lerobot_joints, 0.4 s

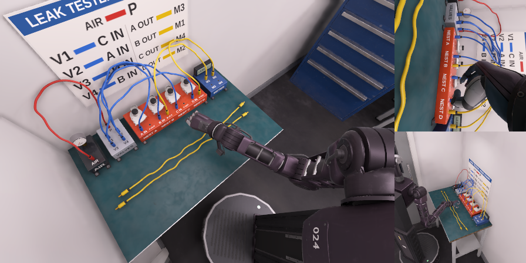R joints -16 9 17 117 -18 -43 -19, 402 -385 890, 22 -73 -65, 97 11 21, 10, tips 15 23 91, 14 56 91, 6 36 62, -8 34 55, -18 33 51. Torso joints 747. Base. Camera 353 -13 1525, 5 -45 -89, -98 -19 4
{"j1.pos": -15.7, "j2.pos": 9.1, "j3.pos": 17.0, "j4.pos": 117.2, "j5.pos": -18.4, "j6.pos": -43.5, "j7.pos": -18.8, "grip.pos": 13, "thumb_x.pos": 14.5, "thumb_y.pos": 23.3, "thumb_z.pos": 90.9, "index_x.pos": 14.4, "index_y.pos": 55.8, "index_z.pos": 91.1, "middle_x.pos": 5.7, "middle_y.pos": 36.2, "middle_z.pos": 61.9, "ring_x.pos": -8.3, "ring_y.pos": 33.5, "ring_z.pos": 55.5, "little_x.pos": -17.9, "little_y.pos": 33.2, "little_z.pos": 50.5, "t1.pos": 746.8, "forward.pos": 0.0, "left.pos": 0.0, "turn_left.pos": 0.0}

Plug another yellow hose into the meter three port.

{"j1.pos": -21.4, "j2.pos": 2.7, "j3.pos": 36.1, "j4.pos": 116.3, "j5.pos": -14.9, "j6.pos": -48.9, "j7.pos": -20.5, "grip.pos": 13, "thumb_x.pos": 14.5, "thumb_y.pos": 23.2, "thumb_z.pos": 90.9, "index_x.pos": 14.3, "index_y.pos": 56.2, "index_z.pos": 91.2, "middle_x.pos": 5.7, "middle_y.pos": 36.2, "middle_z.pos": 62.0, "ring_x.pos": -8.2, "ring_y.pos": 33.5, "ring_z.pos": 55.5, "little_x.pos": -17.6, "little_y.pos": 33.1, "little_z.pos": 50.1, "t1.pos": 746.8, "forward.pos": -0.1, "left.pos": 0.2, "turn_left.pos": 0.0}
